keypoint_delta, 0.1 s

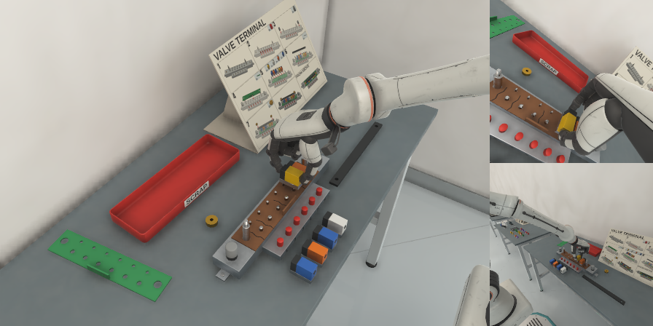R 102 782 783, 0 100 1, -82 -1 57, 26, tips 21 33 176, 22 100 178, 9 61 96, -14 58 86, -30 57 77. Base. Camera 1695, -1 69 72, 100 1 0

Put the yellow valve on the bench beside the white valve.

R531489482488500508512500491t502524494i503476494m500500497r500501497l500501498
